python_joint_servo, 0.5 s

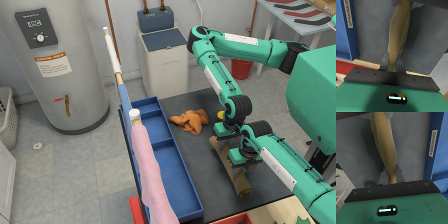R joints 103 24 -97 117 92 -84 2, 480 -29 85, 14 -1 -99, 99 0 14, 20. L joints 105 34 -99 122 92 -82 -4, 481 92 86, 14 -1 -99, -99 1 -14, 19. Torso joints 489. Base. Camera 831 517 923, -17 -68 -71, -95 29 -5
right.servo_j([1.798, 0.423, -1.686, 2.036, 1.600, -1.473, 0.042])
right.gripper.move(0.020)
left.servo_j([1.835, 0.597, -1.732, 2.123, 1.607, -1.433, -0.070])
left.gripper.move(0.019)
torso.move(0.489)
base.move(0.000, 0.000, 0.000)

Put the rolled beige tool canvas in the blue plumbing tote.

right.servo_j([1.825, 0.444, -1.664, 1.947, 1.598, -1.498, -0.071])
right.gripper.move(0.013)
left.servo_j([1.855, 0.557, -1.702, 2.000, 1.611, -1.455, -0.149])
left.gripper.move(0.013)
